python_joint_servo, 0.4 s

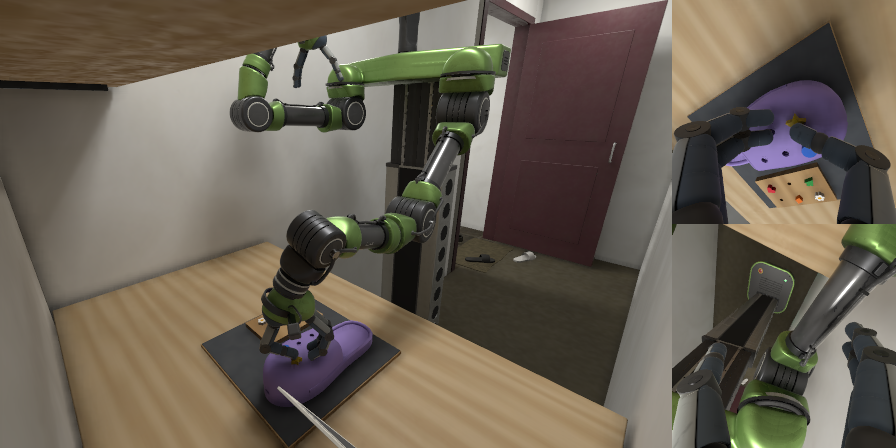R joints 8 85 125 -36 112 34, 255 -186 1457, -15 3 -99, 40 -91 -9, 126, tips 0 -75 146, 12 74 147, -12 74 147. L joints 3 44 62 19 -82 140, 733 228 936, -12 11 -99, 77 -62 -17, 15, tips 0 14 127, 12 -18 131, -12 -18 131. Torso joints 610. Base. Camera 1041 591 1364, -70 -63 -34, -67 75 -1
right.servo_j([0.148, 1.476, 2.186, -0.635, 1.957, 0.597])
right.gripper.move(0.126)
right.move_thumb(0.000, -0.075, 0.146)
right.move_index(0.012, 0.074, 0.147)
right.move_middle(-0.012, 0.074, 0.147)
left.servo_j([0.044, 0.768, 1.082, 0.339, -1.438, 2.440])
left.gripper.move(0.015)
left.move_thumb(0.000, 0.014, 0.127)
left.move_index(0.012, -0.018, 0.131)
left.move_middle(-0.012, -0.018, 0.131)
torso.move(0.610)
base.move(0.000, 0.000, 0.000)

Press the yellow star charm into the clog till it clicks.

right.servo_j([0.148, 1.480, 2.185, -0.634, 1.954, 0.599])
left.servo_j([0.045, 0.774, 1.128, 0.333, -1.502, 2.461])
left.gripper.move(0.030)
left.move_thumb(0.000, 0.028, 0.136)
base.move(0.000, 0.000, 0.001)
